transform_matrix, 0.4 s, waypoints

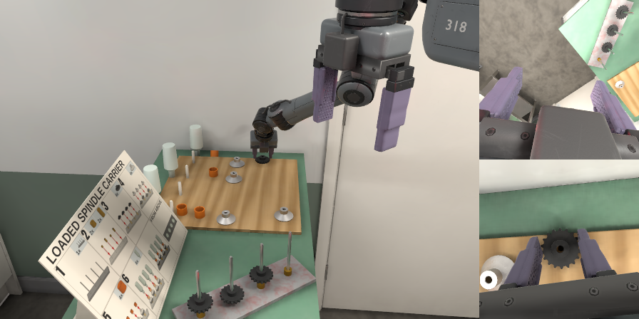R -29 -773 40, -27 -42 -87, -84 54 0, 48. L 392 -3 538, 0 0 -100, 0 -100 0, 94. Base. Camera 757 310 738, -47 -74 -47, -84 54 -1
right matrix: -0.465 -0.843 -0.269 -0.029 -0.730 0.537 -0.422 -0.773 0.500 0.000 -0.866 0.040; gripper: 0.048
left matrix: 1.000 0.001 0.000 0.392 0.001 -1.000 0.001 -0.003 0.000 -0.001 -1.000 0.538; gripper: 0.094
base: 0.000 0.000 0.000

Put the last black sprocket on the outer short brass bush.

right matrix: -0.465 -0.843 -0.269 -0.029 -0.730 0.537 -0.421 -0.772 0.500 0.000 -0.866 0.040; gripper: 0.012
